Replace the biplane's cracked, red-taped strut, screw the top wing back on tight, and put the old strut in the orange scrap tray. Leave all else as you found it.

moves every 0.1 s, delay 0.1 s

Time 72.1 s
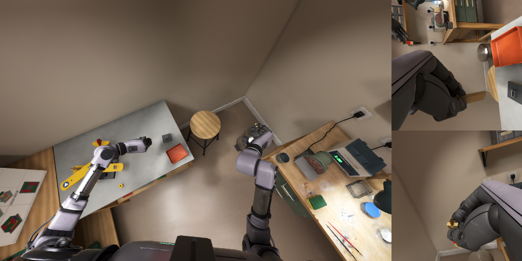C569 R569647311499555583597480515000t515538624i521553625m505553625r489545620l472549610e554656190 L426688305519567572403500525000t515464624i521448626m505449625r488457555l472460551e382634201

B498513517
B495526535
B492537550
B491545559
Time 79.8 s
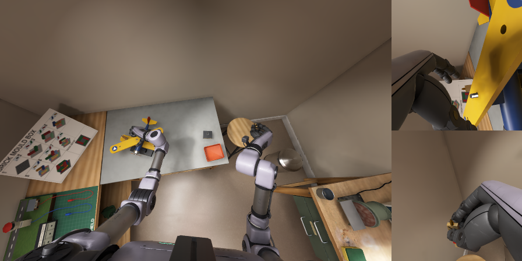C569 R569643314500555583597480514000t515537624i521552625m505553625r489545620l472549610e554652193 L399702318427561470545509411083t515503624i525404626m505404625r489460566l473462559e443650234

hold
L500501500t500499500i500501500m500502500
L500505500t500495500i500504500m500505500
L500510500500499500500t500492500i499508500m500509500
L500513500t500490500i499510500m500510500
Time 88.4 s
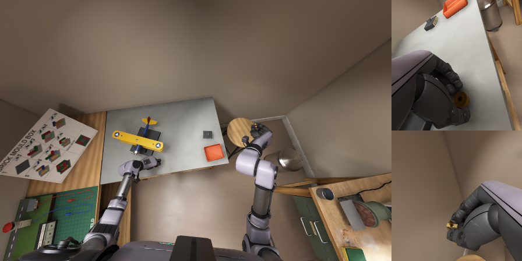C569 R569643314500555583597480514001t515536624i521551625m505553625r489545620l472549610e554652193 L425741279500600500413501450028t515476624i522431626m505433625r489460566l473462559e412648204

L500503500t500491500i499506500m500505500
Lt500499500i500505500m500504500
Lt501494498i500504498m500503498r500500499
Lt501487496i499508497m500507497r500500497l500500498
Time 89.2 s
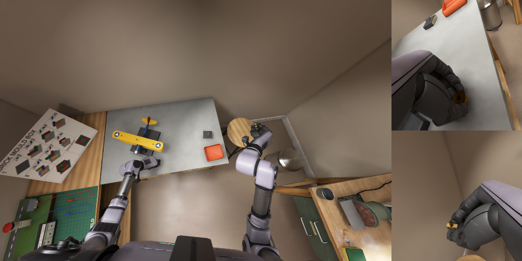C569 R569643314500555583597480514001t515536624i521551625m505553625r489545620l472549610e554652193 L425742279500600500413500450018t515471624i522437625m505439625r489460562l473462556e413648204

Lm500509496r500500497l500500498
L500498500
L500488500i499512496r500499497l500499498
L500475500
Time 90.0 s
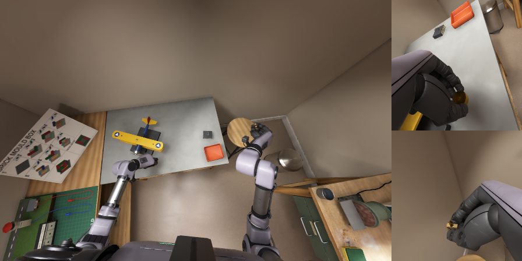C569 R569643314500555583597480514001t515536624i521551625m505553625r489545620l472549610e554652193 L425719279500600501413500450018t515471624i522437625m505439625r488458556l472461552e403642194

L498442504495492501500
L496446508492484501500
L494463513488476502500
L491483516485471503500
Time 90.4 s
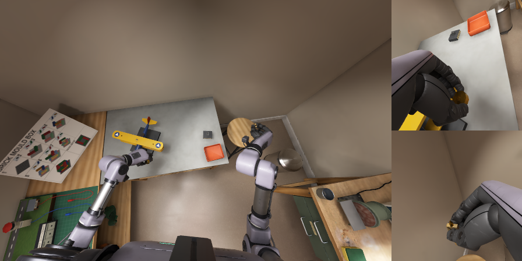C569 R569643314499555583597480514001t515536624i521551625m505553625r489545620l472549610e554652193 L423697282498599489426491433018t515471624i522437625m505439625r488458556l472461551e393637193

L491495518484468503500
L489499517485468504500
L489501517486467504500
L490501516486466504500
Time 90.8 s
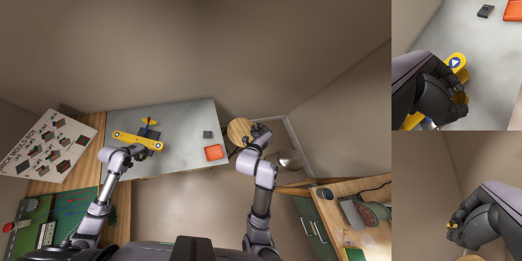C569 R569643314500555583597480514001t515536624i521551625m505553625r489545620l472549610e554652193 L419696288505594467466471411018t515471624i522437625m505439625r488458556l472461551e401643202

L490501515488467504500
L489500515489466505500
L489500515489465506500
L489500514491466506500
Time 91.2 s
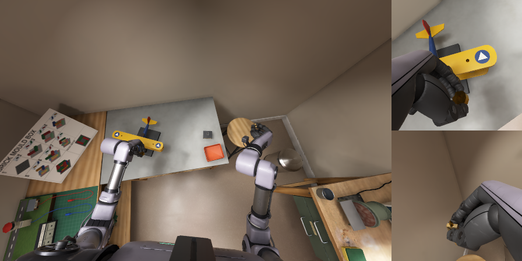C569 R569643314500555583597480514001t515536624i521551625m505553625r489545620l472549610e554652193 L415696294518588457515454412018t515471624i522437625m505439625r488458556l472461551e408647212

L489501514492466506500
L489501513493465507500
L490500514494465508500
L490500513494466508500
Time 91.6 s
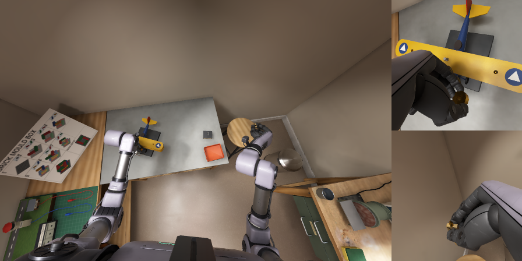C569 R569643314500555583597480514001t515536624i521551625m505553625r489545620l472549610e554652193 L411696300532586461559450437018t515471624i522437625m505439625r488458556l472461551e414649221

L490499513495465509500
L490499512497465511500
L491500512498466512500
L491500512499467513500
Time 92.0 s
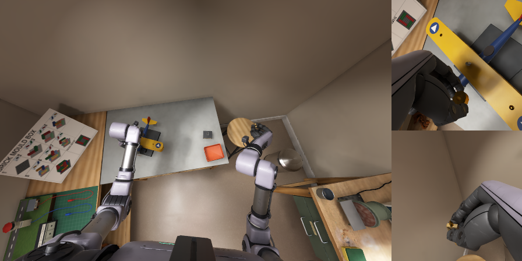C569 R569643314500555583597480514001t515536624i521551625m505553625r489545620l472549610e554652193 L407696306536590475589459480018t515471624i522437625m505439625r488458556l472461551e420649231

L492499512500468514500
L493499512500468514500
L492499513501467516500
L492499513502469516500
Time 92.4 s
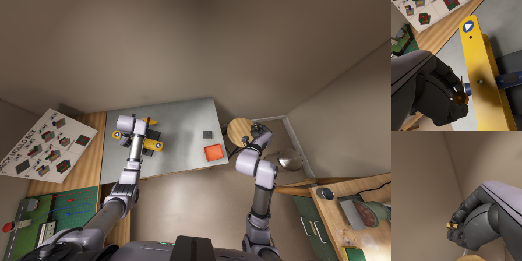C569 R569643314500555583597480514001t515536624i521551625m505553625r489545620l472549610e554652193 L402696312524596490594479526018t515471624i522437625m505439625r488458556l472461551e427647242

L493499512502470516500
Rt504522491i499485493 L494499512502472516500
L495499510502478513500
L497500507501484509500
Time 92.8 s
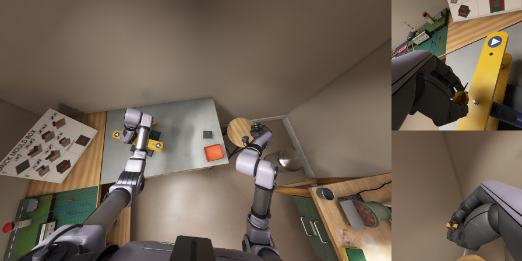C569 R569643314500555583597480514001t515537624i521552625m505553625r489545620l472549610e554652193 L399696317504600499579497561018t515471624i522437625m505439625r488458556l472461551e432643253

L498500503501491505500
hold
hold
hold
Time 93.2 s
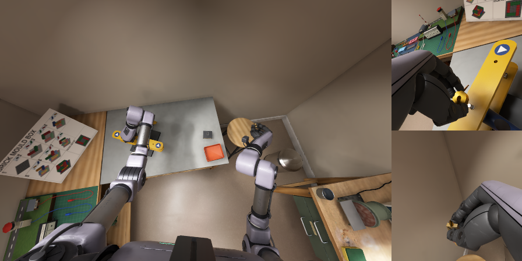C569 R569643314500555583597480514001t515537624i521552625m505553625r489545620l472549610e554652193 L398696318500600500574500567018t515471624i522437625m505439625r488458556l472461551e432642255

hold
hold
L501505499500496500500
L502510499500490500500t502481494m500508497r500499500l500499499
L502513499500482500500
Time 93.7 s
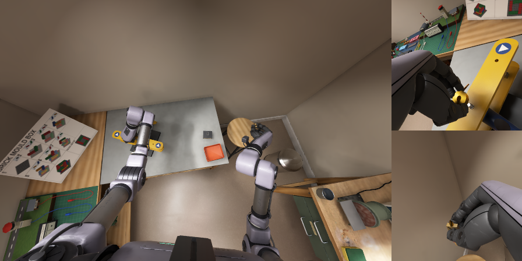C569 R569643314500555583597480514001t515537624i521552625m505553625r489545620l472549610e554652193 L399698318500600500569500572018t515471624i522437625m505439625r488458556l472460551e433641257

L500512500500477500500
L499509500500476500500
L500506500500478500500
L500504500500481499500
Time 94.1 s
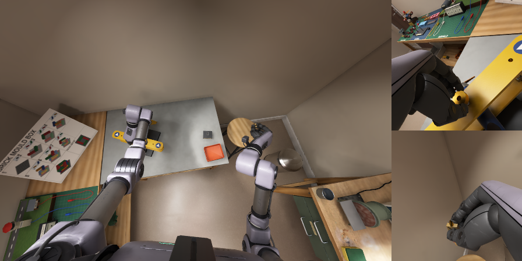C569 R569643314500555583597480514001t515537624i521552625m505553625r489545620l472549610e554652193 L399702318499600500541500591018t515471624i522437625m505439625r488457556l472460550e431635265

L500503501500485499500
L500504501500491500500
L500505500
L501506500
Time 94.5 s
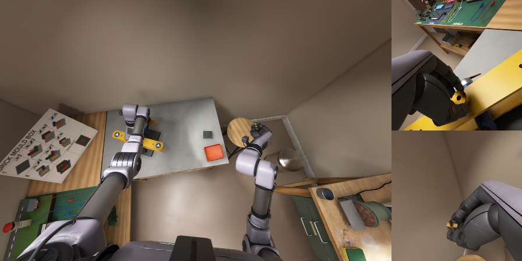C569 R569643314500555583597480514001t515537624i521552625m505553625r489545620l472549610e554652193 L399704318500600500527500596018t515471624i522437625m505439625r488457556l472460550e429632269

L501507500500502499500
L500503501500508500500
L500500501500516500500
L500500501500527500500
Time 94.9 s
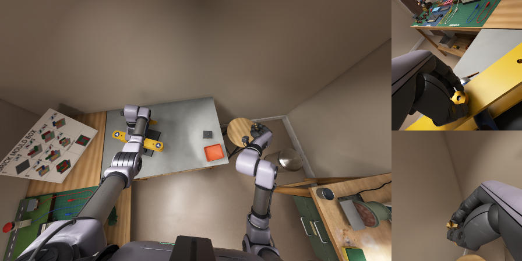C569 R569643314500555583597480514001t515537624i521552625m505553625r489545620l472549610e554652193 L399705318500600500538500593018t515471624i522437626m505439625r488457556l472460550e431633267

L500500501500536500500
L500500501501544500500
L500500500501552500500
L500500500501555500500
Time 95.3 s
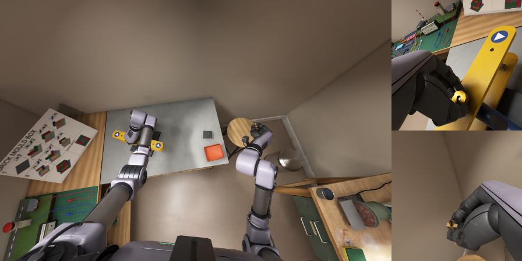C569 R569643314500555583597480514001t515537624i521552625m505553625r489545620l472549610e554652193 L399705318501600500585499552018t515471624i522437625m505439625r488457556l472460550e434644252

L500500500500556501500
L500500500501555501500
L500500500501555500500
L500500500500555500500
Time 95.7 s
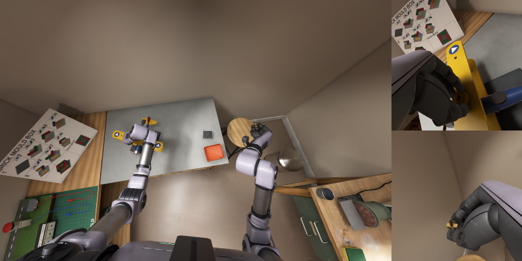C569 R569643314500555583597480514001t515537624i521552625m505553625r489545620l472549610e554652193 L399705318500600500596500472018t515471624i522437625m505439625r488457556l472460550e431651229

L500500500500556500500
L499500500501555499500
L499500500501554499500
L499500500500556499500
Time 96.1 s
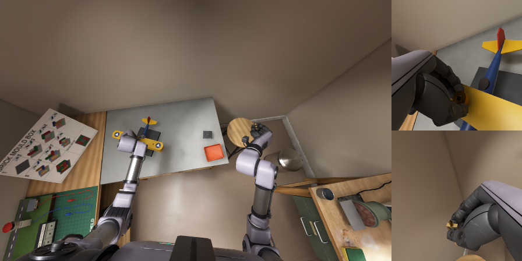C569 R569643314500555583597480514001t515537624i521552625m505553625r489545620l472549610e554652193 L399705318500600500544500410018t515471624i522437625m505439625r488457556l472460550e416650215

L500500500500555499500
L499500500500554499500
L499500500500553499500
L499500500500555499500
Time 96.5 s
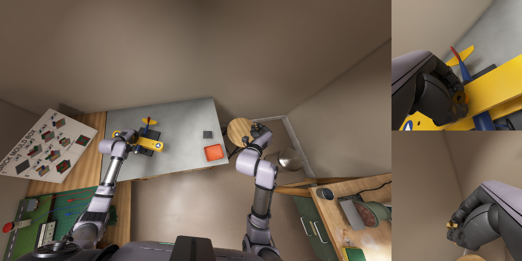C569 R569643314500555583597480514001t515537624i521552625m505553625r489545620l472549610e554652193 L399706318499600500465500406018t516471624i522437625m505440625r488457556l472460550e398642217

L499500500499556499500
Rt503522491m500494497 L499500500499556499500
L499500500499555499500
L498499500499556499500
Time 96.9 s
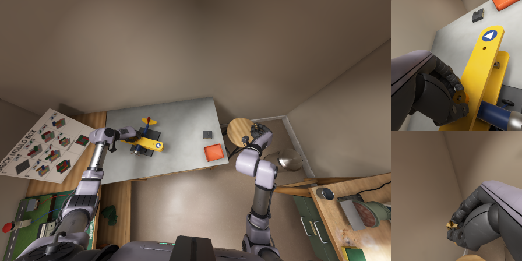C569 R569643314500555583597480514001t515537624i521552625m505553625r489545620l472549610e554652193 L399706318499600501407500462017t516471624i522437626m505440625r488457556l472460550e394637236

L499499500499555500500
L499499500498550500500
L499499500498545500500
L499499500498535500500t500483495i499514496
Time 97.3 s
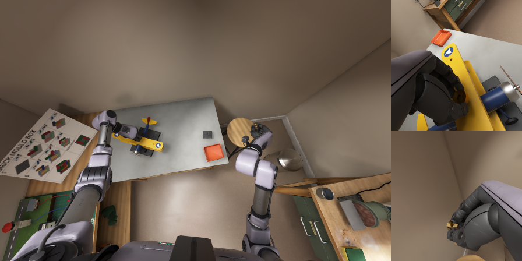C569 R569643314500555583597480514001t515537624i521552625m505553625r489545620l472549610e554652193 L399706318501600501406500535017t516470624i522436626m505439625r488457556l472460550e406631260

L500499500499526501500
L500498500499514501500
hold
L499499500
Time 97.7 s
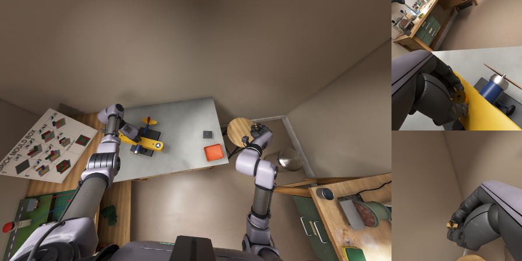C569 R569643314500555583597480514001t515537624i521552625m505553625r489545620l472549610e554652193 L399706318500600501418500557017t515470624i522436626m505439625r488457556l472460550e411628268

hold
Lt501486496i499511497m500507498
Lt500495499i500504499m500503499
Lt500501500i500499500m500500499
L499499499499498500500m500500499
L499499499499496500500t500501500m500499500
L499499499499491500500t500501500i500499500
